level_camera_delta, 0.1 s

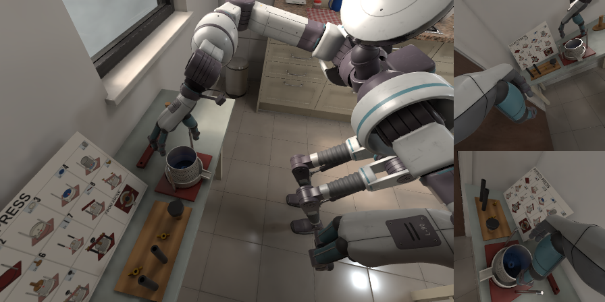R -149 528 470, -1 100 1, -85 0 -53, 103, tips 22 -3 153, 29 119 155, 6 121 154. L 203 384 94, 0 100 0, 100 0 -2, 28, tips 21 -34 153, 30 -82 155, 6 -82 154. Base. Camera 715, 2 77 64, 100 -2 0

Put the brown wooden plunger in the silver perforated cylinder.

R494482518500503500482t500511500i500490500m500489500 L500500500500500500499t500499500i500500500m500501500 B500500500
